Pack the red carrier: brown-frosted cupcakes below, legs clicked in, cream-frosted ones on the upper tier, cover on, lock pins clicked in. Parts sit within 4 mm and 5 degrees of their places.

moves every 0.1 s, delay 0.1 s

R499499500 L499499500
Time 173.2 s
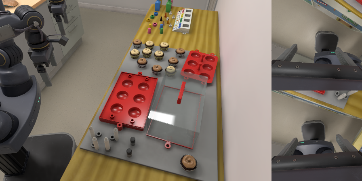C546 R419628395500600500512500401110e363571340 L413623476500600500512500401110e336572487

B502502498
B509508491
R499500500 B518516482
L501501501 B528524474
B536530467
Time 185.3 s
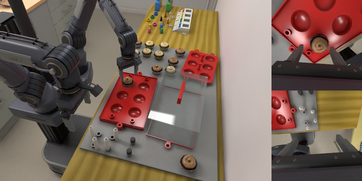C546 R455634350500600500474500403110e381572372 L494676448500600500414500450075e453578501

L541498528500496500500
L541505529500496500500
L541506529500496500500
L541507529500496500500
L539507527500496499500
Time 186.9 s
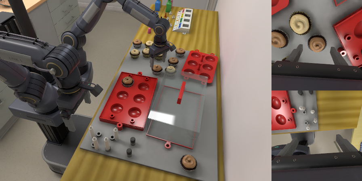C546 R455634350500600500474500403110e380572372 L534678474500600500420500440079e468589505

L499521499
L498524500
L499520501500499499500
L499513501
L499505500
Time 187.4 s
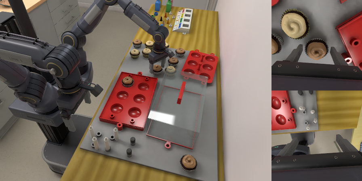C546 R456634350500600500474500403110e380572372 L534688474500600500421500439079e472592504

L499501500
hold
L499499501500500500479
hold
hold
hold
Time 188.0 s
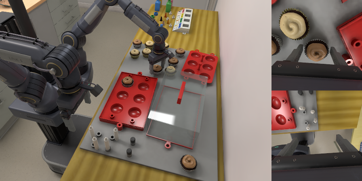C546 R456634350500600500474500403110e380572372 L534689474500600500421500439078e472592504

L499498500
L499492500
L499484499
L494472495
L488463488
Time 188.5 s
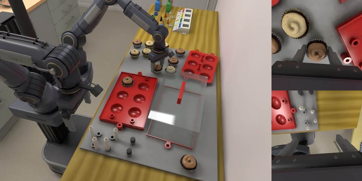C546 R456634350500600500474500403110e380572372 L534686474500600500421500439059e471591504

L477463477
L469471469
L462479462
L461487460
L460493459
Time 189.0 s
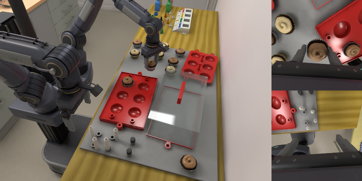C546 R455634350500600500474500403110e380572372 L521670461501600500421501439059e461583502

L459497459
L459500460
L459502459
L460506459
L462510461
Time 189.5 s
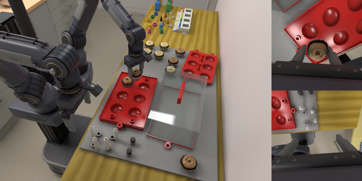C546 R455634350500600500474500403110e381572372 L500669439500600501421501439059e455579495

L467517468
L474521475
L485519487
L493514494
L498507499
